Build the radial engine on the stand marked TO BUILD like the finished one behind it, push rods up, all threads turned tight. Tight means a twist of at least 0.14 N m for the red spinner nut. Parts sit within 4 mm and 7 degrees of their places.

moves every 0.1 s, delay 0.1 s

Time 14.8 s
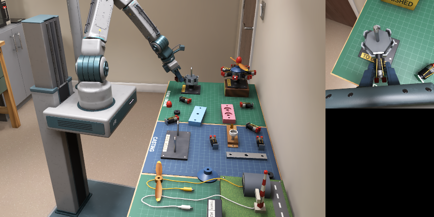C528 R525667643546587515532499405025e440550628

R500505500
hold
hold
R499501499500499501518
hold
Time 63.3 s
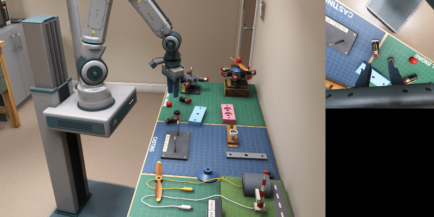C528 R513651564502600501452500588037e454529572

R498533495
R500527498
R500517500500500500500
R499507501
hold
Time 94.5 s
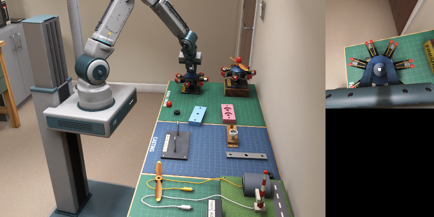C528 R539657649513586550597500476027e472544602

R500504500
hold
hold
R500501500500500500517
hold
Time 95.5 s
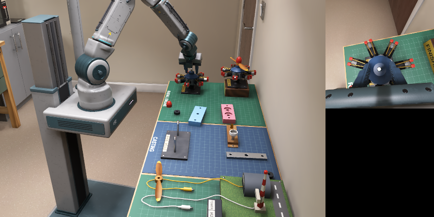C528 R539657649513586550597499476044e473545602

R494482472497499500500
R490490456496498501500
R488496447496498501500
R487500444496498501500
R486500443495497502500
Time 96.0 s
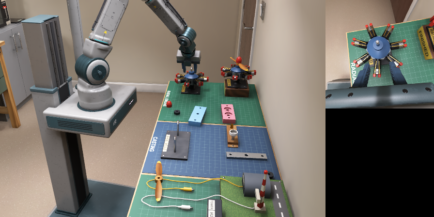C528 R535651630511588546598499478044e467538594

R487500444495497502500e493493485
R487500444495498501500
R487501444495498501500
R487500443495497501500
R487500443495497502497
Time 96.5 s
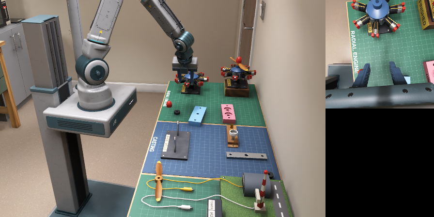C528 R529651600508592539599499483044e463534584

R487500444495498501500
R487501444495498501500
R487501444495498501500
R488500444495498501500
R488500444495498501500e504500491
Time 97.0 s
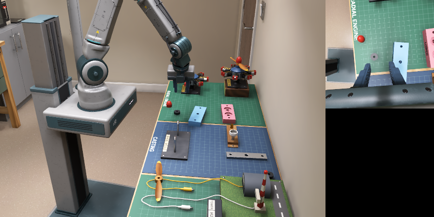C528 R522651570505595531599499487041e462532575

R487500443495497501500
R487501444495497501500
R488501443495498501500
R488500444495498501500
R487500444494498501500
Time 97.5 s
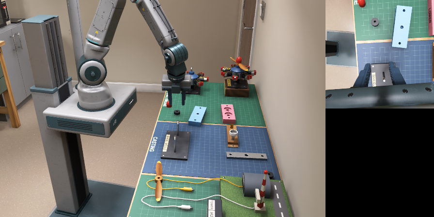C528 R516651540502597523600500491041e465533569

R487500443494498501500
R487500443495498500500
R488501443495497500500
R488501444495497500500
R487500444495498501500e517511481
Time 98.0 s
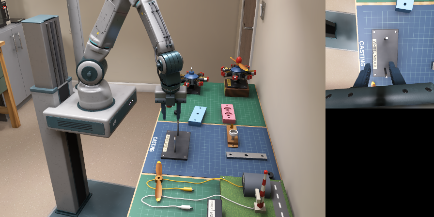C528 R510651510501599514600499496041e471536560

R487500443495498501497
R487500443495498500500
R488501443495498500500
R487502444495498500500
R489508448495498500500
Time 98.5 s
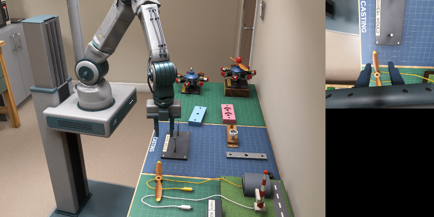C528 R503651481500600506600500500038e479543548

R490518455495498500500
R492527467
R495534480498499500500
R498533491
R499527498
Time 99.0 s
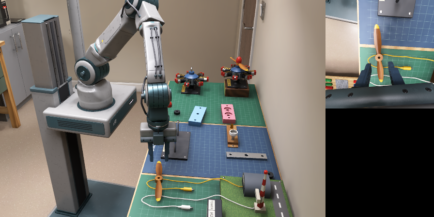C528 R499664462500600501600500503038e485552533

R500517500
R500508500e505505500
hold
hold
hold
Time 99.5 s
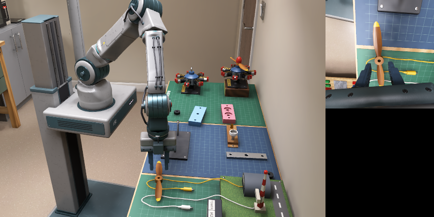C528 R499670462500600500600500503038e488556530

hold
R500509500
R499518499500501500500
R499523498
R499522499
R500519500
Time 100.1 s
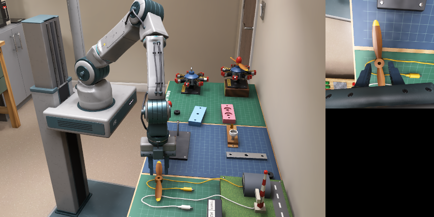C528 R499675462500600500600500502038e490559527

R500515500
R500508500
R500503500
hold
R500500500500500500463
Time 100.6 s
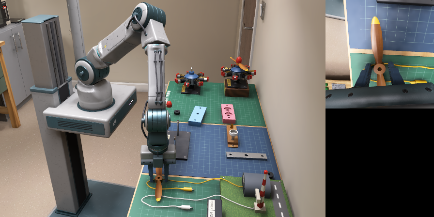C528 R499683462500600500600500502038e491563525

hold
hold
hold
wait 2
R500489500
R500476501
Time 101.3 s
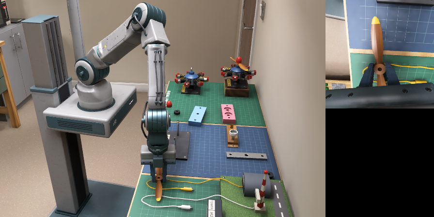C528 R499683462500600500600500502025e491563525

R501463505
R503456512
R506456524
R508462537500501500500
R510474547
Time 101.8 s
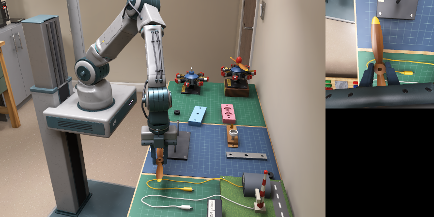C528 R500664467500600500600500502025e486552535

R512484552500501500500e489480542
R513491555
R513494556500501501500
R512494556
R512494555501502500500
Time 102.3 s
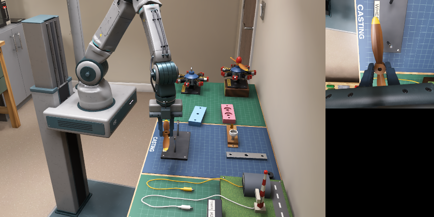C528 R506656494500600499600500500025e478541556

R513495555
R512495555
R513494556500501500500
R512494556e483493526
R512495556500501500500
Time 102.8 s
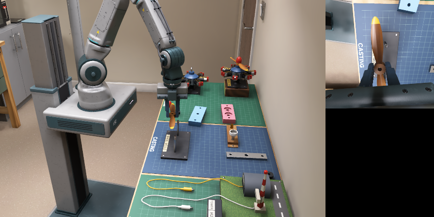C528 R512653520500600500600500498025e468534571

R513495556501501500500
R513494555501502500500
R513494555
R513495556500501500500
R513495556500501500500
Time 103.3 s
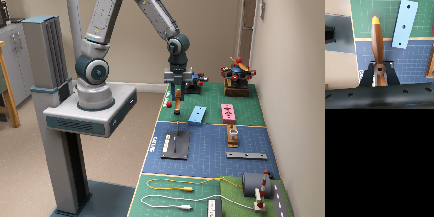C528 R519650553500600500600500495025e460532582

R513494555
R512494555501501500500
R513494555501502500500e497506524
R513495555
R513495555500501500500
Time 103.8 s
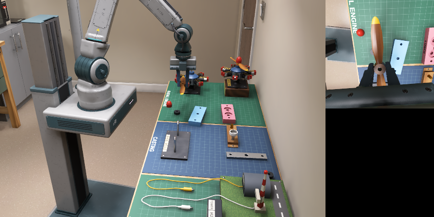C528 R524647579500600500600500493025e456534592

R513495555500501500500
R513494555
R513495556501501500500
R513495555501502500500
R513495555
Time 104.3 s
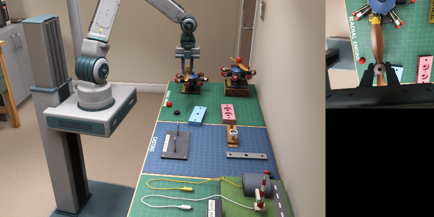C528 R531644611500600500600500491025e456539605

R513494555500501500500
R513495555500501500500e505519528
R512499550e506521527
R510504543501501500500
R507511527
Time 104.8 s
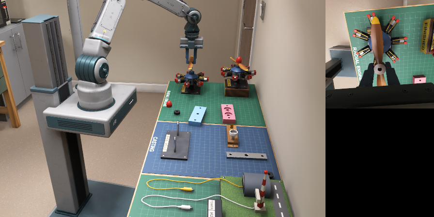C528 R537642640500600499599500488025e459548619

R503515511
R501511502
R500504500
hold
hold
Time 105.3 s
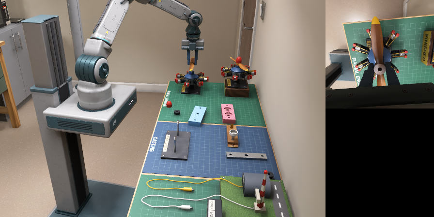C528 R539647648500600500599500488025e462553624

hold
R499501499
R499503499499500499500
R499504499
R499504499
R500505499
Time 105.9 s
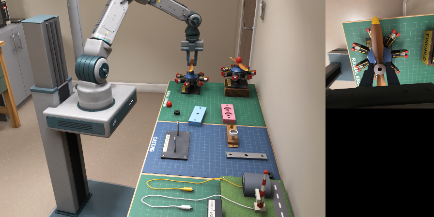C528 R539648647501600499599499488025e461553624

R500505500
R500504500
R500503500
R500503499
R500503500
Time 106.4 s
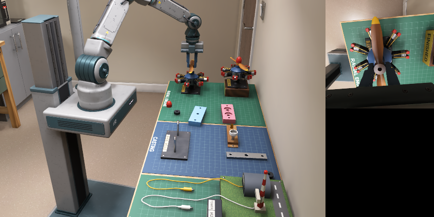C528 R539650647501600499599499488025e462554625

R500503500
R500503500
R500503500
R500502500
R500502499
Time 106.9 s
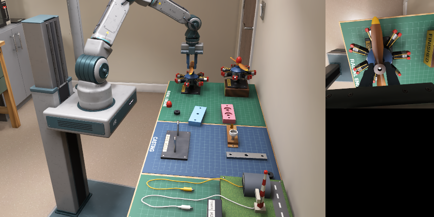C528 R539652647501600499599499488025e462555625

R500503499
R500503500
R500504500
R500500500
hold
hold
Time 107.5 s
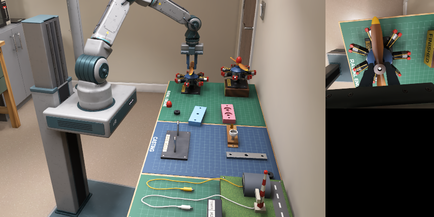C528 R539652647501600500599499488025e462555625

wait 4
R499500500
R499501500
hold
hold
R499500501
hold
hold
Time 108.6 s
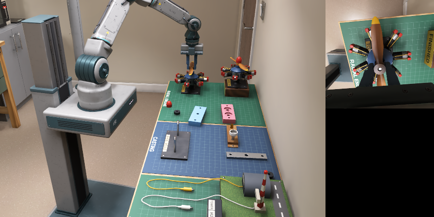C528 R538653647501600499599499488025e462555625

R500501500
R500502500
R500502499
R500503499
R500503499
R500504500
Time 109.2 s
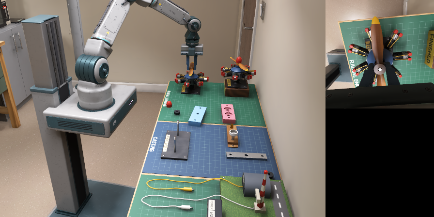C528 R538654647501600499599499488025e463555626

R500504500
R500505500
R499504500
R499503500
hold
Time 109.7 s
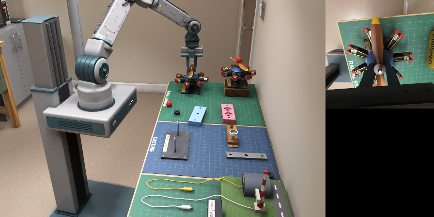C528 R539656648501600499599499488025e463556626

hold
R500501500500500500518
hold
hold
hold
R500495499
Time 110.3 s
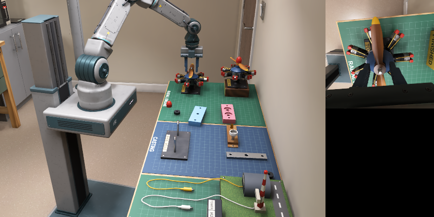C528 R539656648501600499599499488043e463556626

R499486499
R497476495
R491470485
R483473473500500500497
R475484462
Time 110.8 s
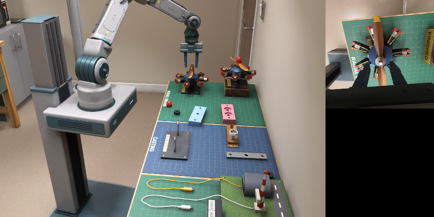C528 R537648645501600499599499488043e460551622

R471494455
R469499453
R469500453500500501500
R469502453e483481470
R471506454500500501497
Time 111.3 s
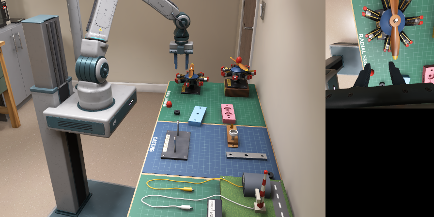C528 R523644622501600500599499488040e450537606

R474514459499500500497
R478522465
R484530474
R489535483500501501500
R494537491
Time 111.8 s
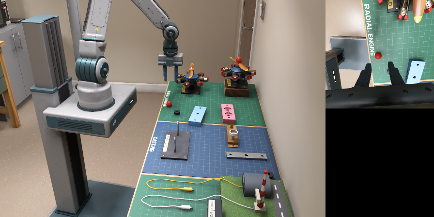C528 R511653602501600500599499487037e447533596

R497534496
R499527498
R500519500
R500509500
hold
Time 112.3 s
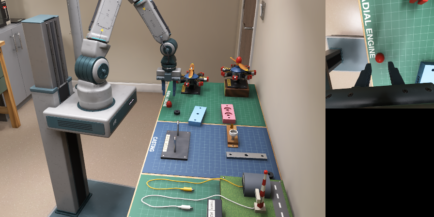C528 R509669600500600500599500487037e458538603

hold
R500500500
R500501500
R500507500
R501516501
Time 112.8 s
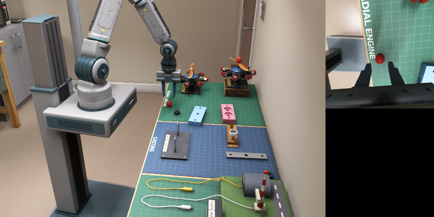C528 R509669600500600500599500487037e458539604

R501522501
R501522501500500499500
R500519500
R500516499
R500510500
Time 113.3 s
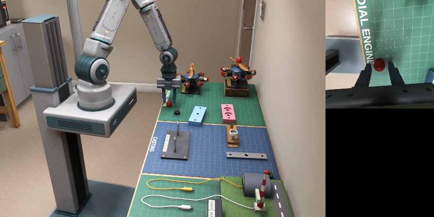C528 R509679600501600500599499487037e466544607

R499504500
hold
R500500500500500500463
hold
hold
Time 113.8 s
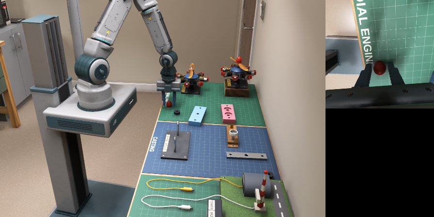C528 R509682600501600500599499487037e469545607

hold
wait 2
R500490500
R500479500
R502467502500498500500
R505460506500497500500
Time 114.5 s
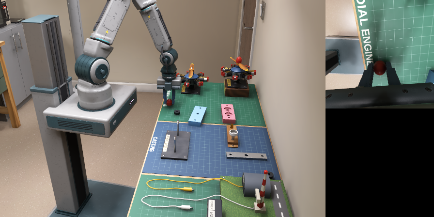C528 R509678600501600500599499487027e465543606

R509456514500494500500
R514457522500490500500
R520464530500487500500
R524472535500484500500e496503509
R525479539500482501500
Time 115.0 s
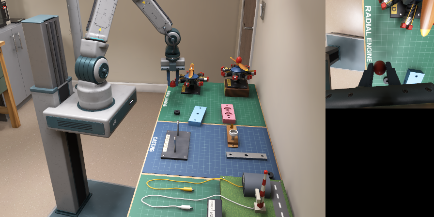C528 R515657609501600500600499501027e452536602

R526482541500482501500
R527484540500482500500
R527484540501482499500
R526484541501482500500
R526485540500482500500
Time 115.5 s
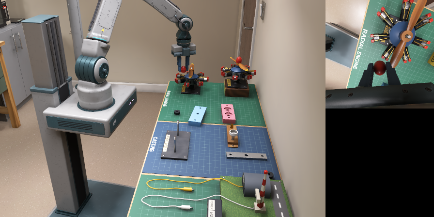C528 R527648628500600500595500530027e456541610

R524490536500484500500
R520496530501486500500
R512506518501492500500
R505513508
R501510502500499499500
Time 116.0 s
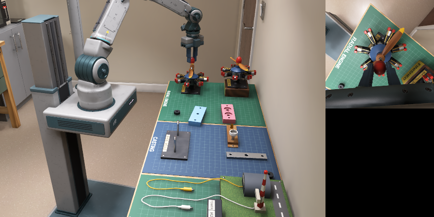C528 R539643647499600500583501556027e464549617

R500504500
hold
hold
R500500499501500501500
R500501499504500502500
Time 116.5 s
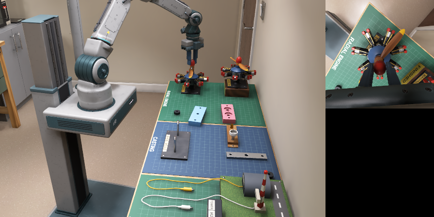C528 R539646648500600500582500557027e465550618

R500503499506500504500
R499504499508501505500
R499504499508500505500
R499504498507500504500
R499504499505500503500
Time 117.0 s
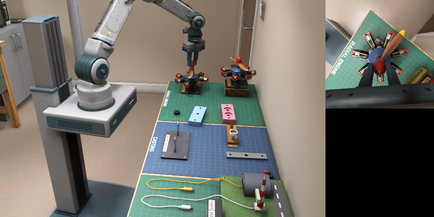C528 R539648647494599509582500557027e469549614

R500504500
R500504500
R500504500
R500505500
R500507500
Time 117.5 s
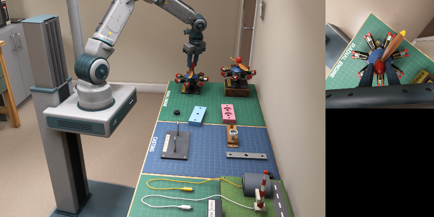C528 R539649647491598515582499557027e471549613

R500500500
hold
hold
hold
hold
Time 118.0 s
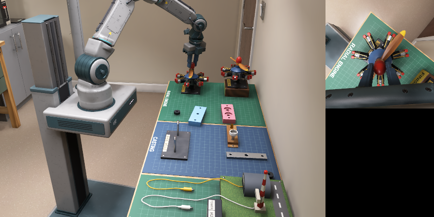C528 R539649647491599514582499557027e471550613

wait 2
R500499500
R500500500
R499502500
R499504500
R500504500
R500503500499500500500
R500503499
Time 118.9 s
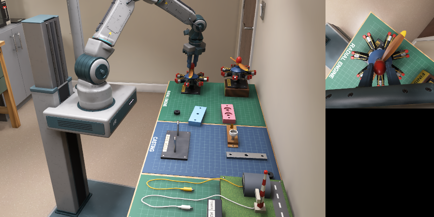C528 R538650647491599515582499557027e471550613

R500504499
R500506499
R500507499
R500500499
hold
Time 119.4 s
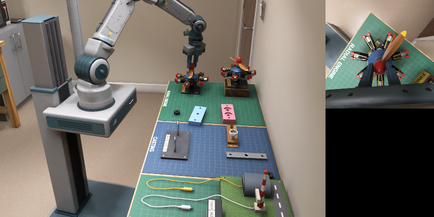C528 R538651647491599514582499557028e471550613

hold
hold
hold
hold
R501499499
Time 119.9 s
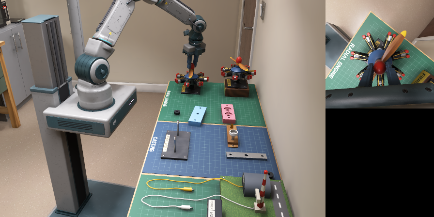C528 R538651647491599514582500557027e471550613

R502501499
hold
R501501500
hold
R500500500
R499500500
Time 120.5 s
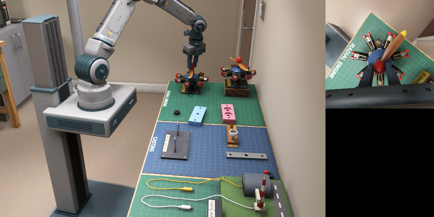C528 R539651647491599514582500557027e471550613

R499500499
R499500499
R499500498
R500500498
R501500498
hold
R501500499
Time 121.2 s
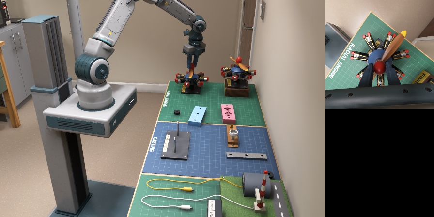C528 R539651647491599514582499557027e471550613

R501501499
R500502499
R500503499
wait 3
R501504499
R501505499
R501505500
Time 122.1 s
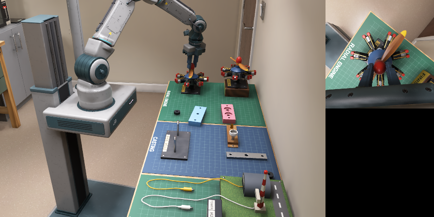C528 R539651647491599514582499557027e471550613

hold
R500505500
R499505500
hold
R499505499
R499505498
hold
R500505498
R501505498
hold
R501506499
